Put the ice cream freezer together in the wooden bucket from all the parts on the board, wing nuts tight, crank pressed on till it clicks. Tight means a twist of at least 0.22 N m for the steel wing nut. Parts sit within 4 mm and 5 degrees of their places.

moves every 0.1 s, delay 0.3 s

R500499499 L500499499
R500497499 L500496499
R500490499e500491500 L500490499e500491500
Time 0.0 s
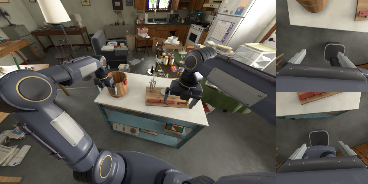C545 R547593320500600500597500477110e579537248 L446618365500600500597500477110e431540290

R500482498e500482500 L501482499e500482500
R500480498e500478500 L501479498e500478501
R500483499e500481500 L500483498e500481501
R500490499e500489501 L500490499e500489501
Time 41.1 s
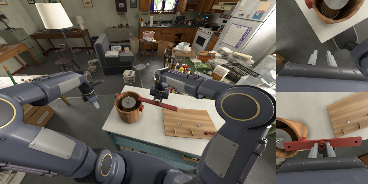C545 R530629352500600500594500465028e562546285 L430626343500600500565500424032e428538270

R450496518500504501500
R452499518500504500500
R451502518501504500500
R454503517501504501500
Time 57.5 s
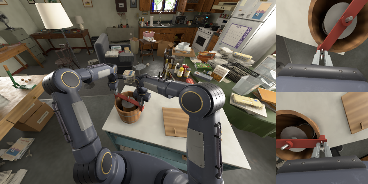C545 R506642356500600500586500449014e545553295 L454642386500600500490500400014e431556316

R501501499500500500536 L502501498500500500536
hold
hold
hold
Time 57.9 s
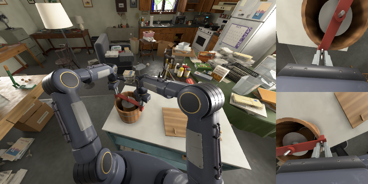C545 R506642356501600501580500440014e544553294 L454642386500600500480500402014e430556316

hold
R501499498
hold
hold
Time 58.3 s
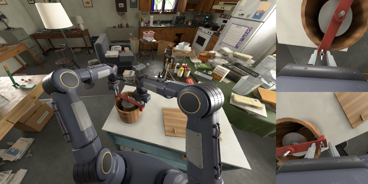C545 R506642356501600500580500440050e544553294 L454642386500600500480500402037e430556316

R502499499 L499499500
R510498503500497500500 L493498506500497500500
R519498506500493500500 L487497512500493500500
R525498503500491500500 L487498519500491501500
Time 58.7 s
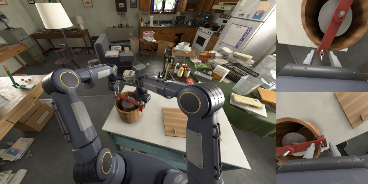C545 R506642356501600500580500440050e544553294 L454642386500600500480500402050e430556316

R525499497500491500500 L493499522500491501500
R519499488500491500500 L504499519500491500500
R514499481500490500500 L511498517501490500500
R504499478500490500500 L519498510501490500500
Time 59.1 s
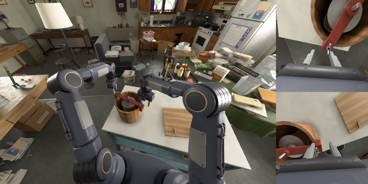C545 R514642357501600500586500449050e548552294 L449642393500600500490500401050e430558319

R496500478500491500500 L522498502501490500500
R485500483500490500500 L521499492501490500500
R479499492500490500500 L516499482500490500500
R477499504500490500500 L505499476500491500500
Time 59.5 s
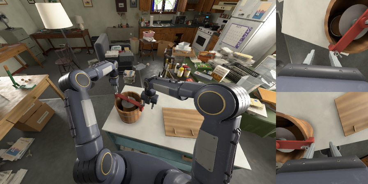C545 R518642350500600501592500462050e554549290 L454642399500600500505500400050e434563325

R480499514500490500500 L494499474500491500500
R489499521500490500500 L484499479500490500500
R501499526500490500500 L477499487500490500500
R510500525500491501500 L473499497500490500500
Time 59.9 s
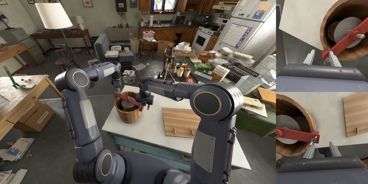C545 R508642350501600501598499478050e549550292 L458642390500600500521501402049e435557319

R517500521500491501500 L474499505500491500500
R523500511501491500500 L481499515500491500500
R525499499501491500500 L491499521500490500500
R521499488501490499500 L503499520500490500500
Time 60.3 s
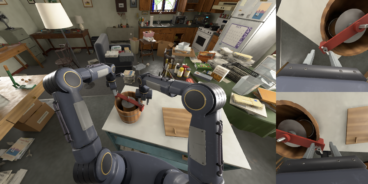C545 R510642360500600500600500491050e549555297 L448642388500600501534501406050e432555316

R511499479500490500500 L515499515500491500500
R501499474500490500500e511491490 L523499509501491500500
R495499476500491500500 L524499503501490500500
R485499484500491500500 L521499491500490500500
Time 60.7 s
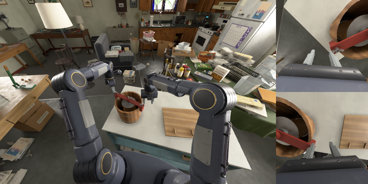C545 R519642357500600501600500508050e557553295 L447642397500600500549500413050e434560322

R477499493500490500500 L516499479500490500500
R476499506499490500500 L504499474500490500500
R481499516499490500500 L492499474500491500500
R487500524500490500500 L483499477500491500500
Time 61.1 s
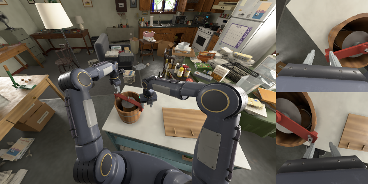C545 R514642351501600501598499520049e557551292 L454642395500600500560500420049e437560323

R493500526501490500500 L478499481500490500500
R507499524501491500500 L476499493500490500500
R518499518500491501500 L477499505499491500500
R524500507500491500500 L484499516499491500500
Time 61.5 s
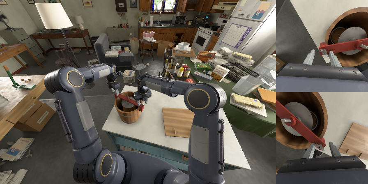C545 R507642360501600500593499537050e551558301 L449642385500600501572501431050e434552313

R524500496501491500500 L495499521500490500500
R519499486501490500500 L505498520501490500500
R514499480500490500500 L512498518501490501500
R503499478500490500500 L519499510500491501500
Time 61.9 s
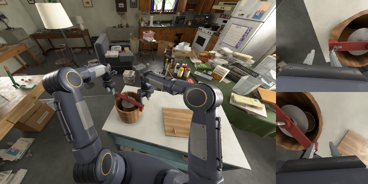C545 R514642365501600500588499548050e554560302 L442642389500600500580500440050e433554315

R492499478500490500500 L524500499500491500500
R481499484500490500500 L522499487501490500500
R475499493499491500500 L515498478501490500500
R475499504499490500500 L506498473500490499500
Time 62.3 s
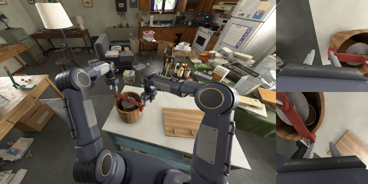C545 R517642357500600501580499560050e560555297 L448642395500600500588500453049e437558321

R479499515500490500500 L495499473500490500500
R485499521500491500500 L486500476500491500500
R494500525500491500500 L480499482500491500500
R507500524501490500500 L476499494499490500500
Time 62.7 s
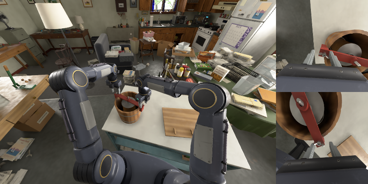C545 R508642357501600500570499572050e556556299 L452642387500600501594500467050e438553316

R517499518501491500500 L477499506499490500500
R522499506501491500500 L485499514500491500500
R522499494500490500500 L496499519500491500500
R520499485500490500500 L506499521500490500500
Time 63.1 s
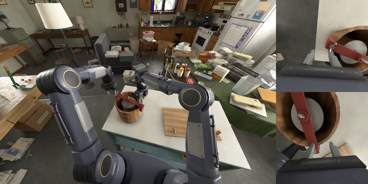C545 R507642367501600500558499581050e552563306 L444642382500600500598500481050e435550311

R515499481500491500500 L512499519501490501500
R502499476500490500500 L520499509500490501500
R490499476500490500500 L525498498500490500500
R480499485500490500500 L522498486501491500500
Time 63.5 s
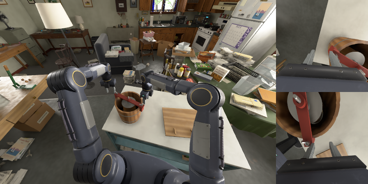C545 R515642364501600501546499589050e558561304 L442642390500600500600500496050e436554316

R475499495500490500500 L514499477501491500500
R473500504499491500500 L506499472500490500500
R475500510500491500500 L501499471500491499500
R484499513500492501500 L494499479500493500500
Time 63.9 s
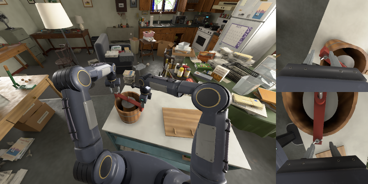C545 R510642357501600501532499595050e559558300 L451642388499600500599501510049e441553317

R496499510500494501500 L492499490500494500500
R509499493 L503499509e500507510
R518500477 L514499524
R514499479 L514499518
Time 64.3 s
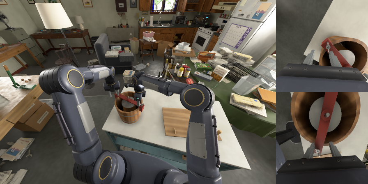C545 R501642362500600500519500598050e552564306 L450642379500600501597500524050e439548309

L506499505
R500499497 L500499500500500500500
L500499499
hold
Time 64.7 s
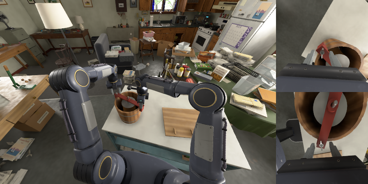C545 R506642356500600501518499598050e557559301 L454642386500600500597500525050e441551314

R501500499500500500484 L501499498500500500484
R501501499 L501501499500498500500
R501502499500499500460 L501502499500496500460
R502502499500499500460 L502501499500497500460
R501500499500500500463 L502500499501499500463
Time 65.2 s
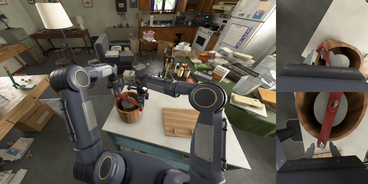C545 R506642356500600500518500598050e557559301 L454642386500600500597500525050e441551315

L501499499
R501499499501500500500
hold
hold
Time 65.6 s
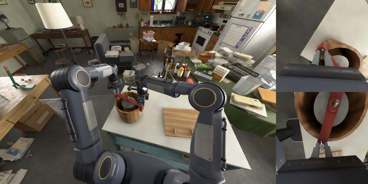C545 R506643356500600500518500598014e558559302 L454643386500600500596500529014e442551315

hold
R501499499500503500500 L501499499500504500500
R501499499500519500500e498500500 L501499499500520500500
R501499499500537500500 L501499499500537500500
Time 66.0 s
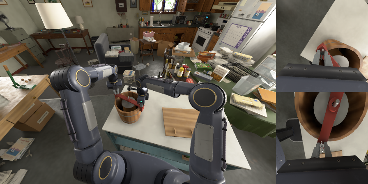C545 R506643356500600500518500598014e558559302 L454643386500600501596500529014e442551315

R501499499501545500500 L501499499500544500500
R501499499501546500500 L501499499500546501500
R501499499501546500500 L501499499500547501500
R501499500501546500500 L502499499500546500500
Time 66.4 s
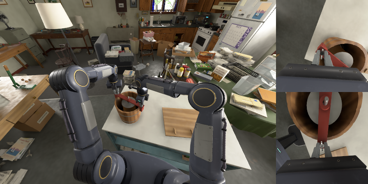C545 R506643356500600500544500590014e556558301 L454643386500600500600500500014e440552315

R501499500501547500500 L502499499500546500500
R501499499501546500500 L502499499500546500500
R502499498500545500500 L501499498500546500500
R502499498500545500500 L501499498500546501500
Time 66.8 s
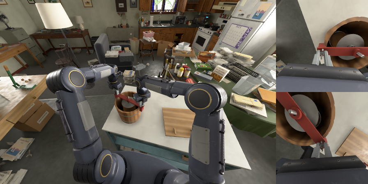C545 R506643356500600500592499539014e552555298 L454643386500600500576500435014e436553315

R502499499500546500500 L500499498500546501500
R502499499500543500500 L501499498500543500500
R502499499501528500500 L501499498500528500500
hold
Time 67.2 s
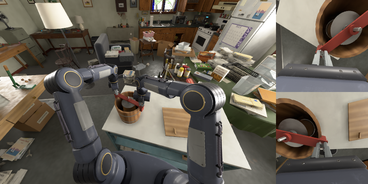C545 R506643356500600500593500464013e545553295 L455643386500600500508500400013e432555316

hold
hold
R502499499500502500531 L501499498500502500531
hold
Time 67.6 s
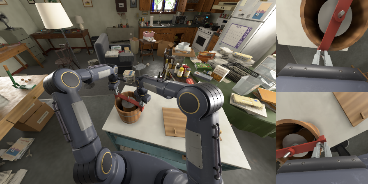C545 R506643356500600500577500436013e544552294 L454643386500600500477500403013e431556316

hold
hold
hold
hold
hold
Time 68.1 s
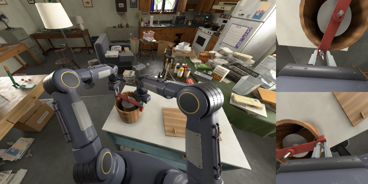C545 R506643356500600500577500436013e544553294 L455643386500600500476500403036e431556316

hold
hold
R500499498
L500499499
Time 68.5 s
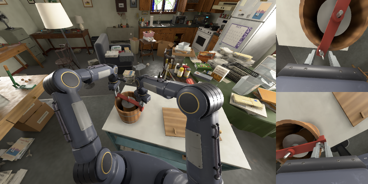C545 R506643356500600500576500435030e544553294 L454643386500600500476500403044e431556316

hold
R501492498 L501493499
R502480498 L501482498
R509472497501495500500 L499473494501496500500
